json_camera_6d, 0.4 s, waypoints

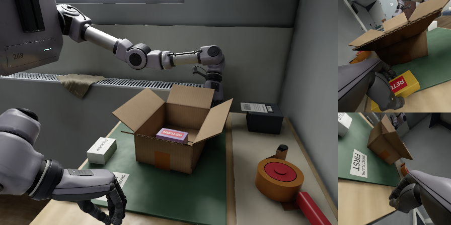R -117 207 458, 33 90 27, 78 -43 45, 0, tips 14 41 124, 21 51 126, 5 50 125, -11 51 122, -29 52 109. L 139 7 944, -18 88 43, 5 -43 90, 42, tips 15 -16 125, 23 -72 125, 5 -74 125, -13 -74 122, -33 -71 109. Base. Camera 1182, 0 -90 -44
{"right": {"position": [-0.117, 0.207, 0.458], "rotation": [-0.525, -0.063, 0.849, 0.783, -0.428, 0.452], "gripper": 0.000, "thumb": [0.014, 0.041, 0.124], "index": [0.021, 0.051, 0.126], "middle": [0.005, 0.050, 0.125], "ring": [-0.011, 0.051, 0.122], "little": [-0.029, 0.052, 0.109]}, "left": {"position": [0.139, 0.007, 0.944], "rotation": [-0.983, -0.180, -0.030, 0.052, -0.432, 0.900], "gripper": 0.042, "thumb": [0.015, -0.016, 0.125], "index": [0.023, -0.072, 0.125], "middle": [0.005, -0.074, 0.125], "ring": [-0.013, -0.074, 0.122], "little": [-0.033, -0.071, 0.109]}, "base": [0.000, 0.000, 0.000]}

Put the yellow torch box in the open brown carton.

{"right": {"position": [-0.117, 0.207, 0.458], "rotation": [-0.525, -0.064, 0.848, 0.783, -0.428, 0.452], "gripper": 0.000, "thumb": [0.015, 0.045, 0.123], "index": [0.021, 0.048, 0.124], "middle": [0.005, 0.049, 0.125], "ring": [-0.012, 0.051, 0.122], "little": [-0.029, 0.052, 0.109]}, "left": {"position": [0.139, 0.007, 0.944], "rotation": [-0.983, -0.181, -0.030, 0.051, -0.432, 0.901], "gripper": 0.026, "thumb": [0.015, -0.020, 0.125], "index": [0.023, -0.070, 0.125], "middle": [0.005, -0.070, 0.126], "ring": [-0.013, -0.066, 0.122], "little": [-0.033, -0.070, 0.109]}, "base": [0.000, 0.000, 0.000]}
